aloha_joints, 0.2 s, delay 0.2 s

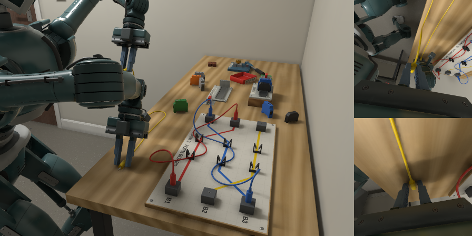R joints 103 19 -115 112 -78 96 14, 339 -139 15, -14 -48 -86, 96 -29 0, 23. L joints 144 43 -125 117 -28 62 123, 334 81 221, -16 -48 -86, 95 -30 -1, 13. Torso joints 280. Base. Camera 471 -825 498, 3 89 -45, 100 -2 1
[2.513, 0.745, -2.187, 2.044, -0.490, 1.076, 2.138, 0.11, 1.790, 0.340, -2.001, 1.948, -1.367, 1.677, 0.247, 0.21, 0.280, 0.000, 0.000, 0.000]

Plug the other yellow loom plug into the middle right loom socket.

[2.513, 0.745, -2.187, 2.044, -0.490, 1.076, 2.138, 0.00, 1.790, 0.340, -2.001, 1.948, -1.367, 1.677, 0.247, 0.02, 0.280, 0.000, 0.000, 0.000]
